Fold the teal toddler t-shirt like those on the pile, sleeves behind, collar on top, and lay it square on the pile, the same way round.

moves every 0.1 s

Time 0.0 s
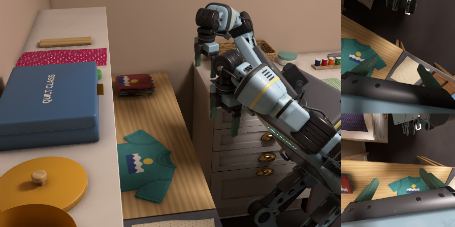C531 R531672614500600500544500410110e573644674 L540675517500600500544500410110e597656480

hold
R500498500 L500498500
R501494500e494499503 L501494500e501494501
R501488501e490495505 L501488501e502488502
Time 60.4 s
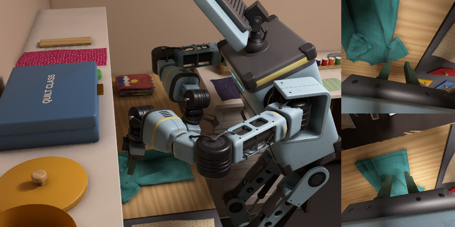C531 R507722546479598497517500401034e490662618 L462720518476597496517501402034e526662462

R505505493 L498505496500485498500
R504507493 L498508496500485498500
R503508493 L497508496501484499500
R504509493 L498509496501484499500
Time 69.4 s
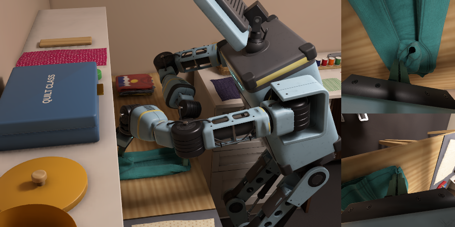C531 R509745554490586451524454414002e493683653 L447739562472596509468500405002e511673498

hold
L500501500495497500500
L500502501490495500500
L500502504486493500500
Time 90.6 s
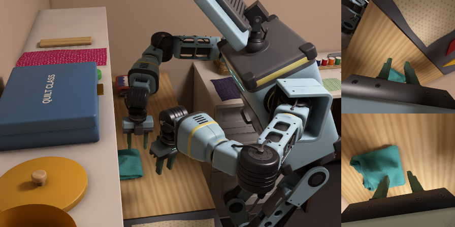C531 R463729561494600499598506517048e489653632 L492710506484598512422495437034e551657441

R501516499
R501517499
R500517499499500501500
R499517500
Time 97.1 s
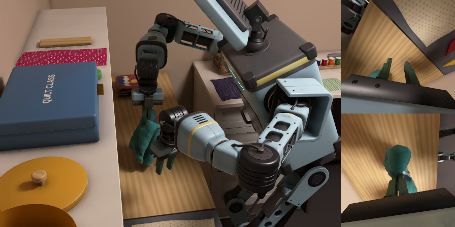C531 R473701567494600499599506516004e492636642 L492710506484598512422495437034e551656441

R509487509
R509489509500500499500
R509489507
R508491507500500499500
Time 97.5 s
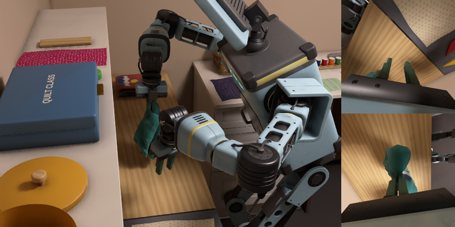C531 R477696570496600499599505516004e493633646 L492710506484598512422495437034e551656441

R506493506
R504496504
hold
hold
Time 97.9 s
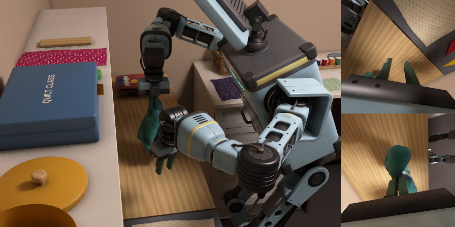C531 R479694572496600499599504516004e493632648 L492710506484598512422495437034e551656441

hold
hold
hold
hold
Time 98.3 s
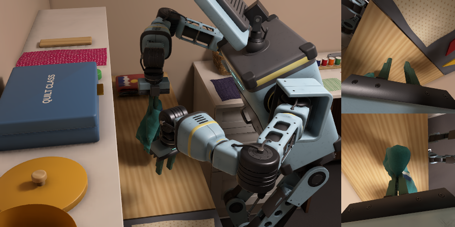C531 R479694572496600499599504516004e493632648 L492710506484598512422495437034e551656441

hold
hold
hold
hold
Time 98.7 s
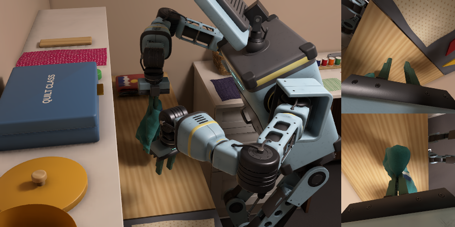C531 R479694572496600499599504516004e493632648 L492710506484598512422495437034e551656441

hold
hold
hold
hold
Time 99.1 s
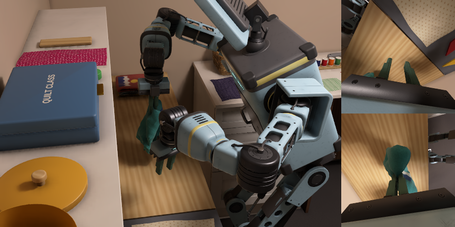C531 R479694572496600499599504516004e493632648 L492710506484598512422495437034e551656441

hold
hold
R502499506
R504499514
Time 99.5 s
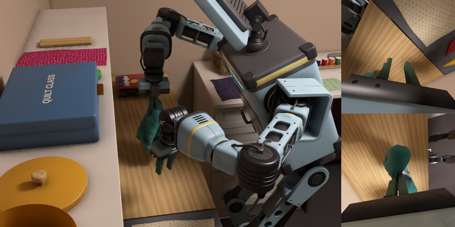C531 R480694573496600499599504516004e494632649 L492710505484598512422495437034e551656441

R505499519e504498517
R505499520501500499500e505497518
R506499521e505499520
R507499522e506499522
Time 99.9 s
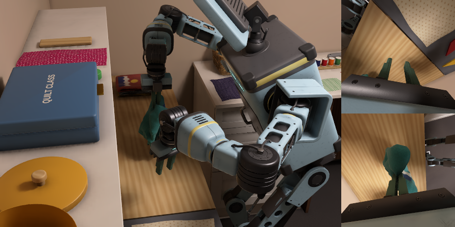C531 R482694581497600500599503516004e495632657 L492710506484598512422495437034e551657441

R507499524500500499500e507500523
R506499526e508501525
R506499527e509502525
R507499528e511501526
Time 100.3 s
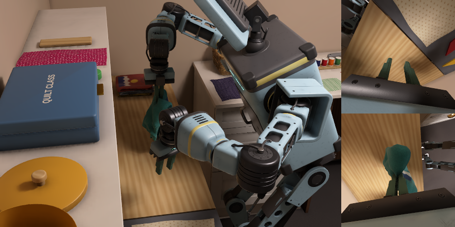C531 R485693592498600499599502516004e499632668 L491710506484598512422495437034e551656441

R507500529501500499500
R506498530
R506499531
R506499532500500499500
